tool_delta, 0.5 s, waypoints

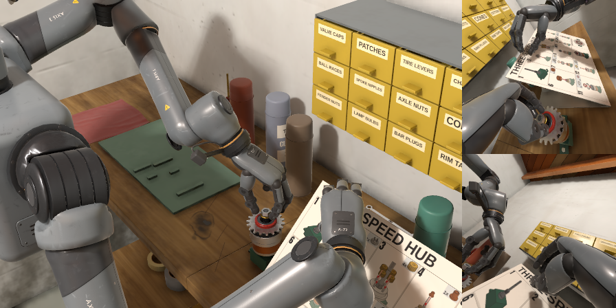R 150 650 816, 16 56 81, 8 -83 55, 12, tips 17 32 124, 25 61 124, 6 61 124, -14 61 121. L 31 738 931, 0 100 0, -95 1 32, 21, tips 17 -28 124, 25 -66 125, 6 -66 125, -13 -40 67. Base. Camera 1780, -3 54 84, 100 5 0

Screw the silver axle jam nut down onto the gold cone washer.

R499501499501500501500t500500500i500500500m500499500r500500500 L502497499500500381499t500500500i500500500m500500500r500500500 B500500500
